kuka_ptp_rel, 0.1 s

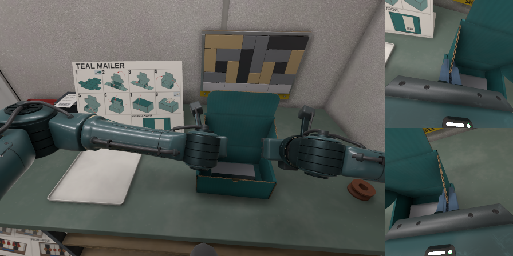R joints 77 57 -90 129 28 -75 82, 497 -202 1014, 76 -1 -65, -1 -100 0, 2. L joints 82 17 -96 111 30 -89 95, 503 -6 1013, 76 -3 -65, -5 -100 0, 2. Torso joints 445. Base. Camera 115 4 1383, 77 4 -63, 5 -100 0

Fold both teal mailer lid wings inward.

R: PTP_REL {A1 -2.49, A2 -0.55, A3 -1.21, A4 0.97, A5 -7.37, A6 -1.84, A7 3.49}
R: GRIP(0.0)
L: PTP_REL {A1 -1.16, A2 -1.15, A3 -2.07, A4 0.31, A5 -4.97, A6 -2.41, A7 3.30}
L: GRIP(0.4)
